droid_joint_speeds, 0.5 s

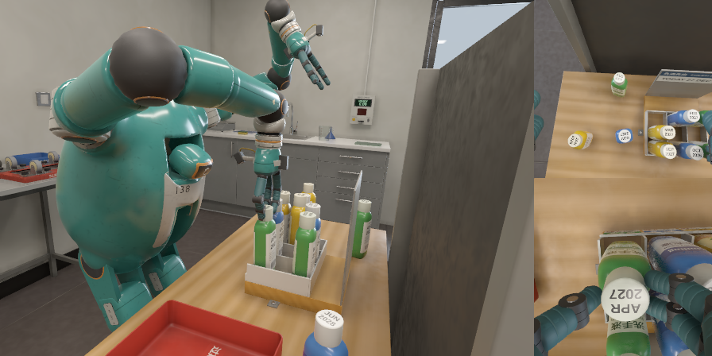R joints 108 53 -83 114 101 -81 -7, 397 -77 205, 0 1 -100, 0 100 1, 32, tips 0 -25 145, 12 25 147, -12 23 146. L joints 117 72 -47 110 -86 108 -25, 447 196 516, 59 0 -81, -1 -100 -1, 126, tips 0 75 145, 12 -74 147, -12 -74 147. Torso joints 467. Base. Camera 610 -700 441, -31 92 -23, 94 33 5

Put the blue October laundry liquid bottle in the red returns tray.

[0.17, -0.20, 0.12, -0.22, 0.18, -0.16, 0.04, 0.64, 0.000, -0.011, 0.000, 0.000, 0.009, 0.000, 0.000, 0.011, 0.000, 0.00, 0.00, 0.00, 0.00, 0.00, 0.00, 0.00, 0.00, 0.000, 0.000, 0.000, 0.000, 0.000, 0.000, 0.000, 0.000, 0.000, 0.000, 0.000, 0.000, 0.000]
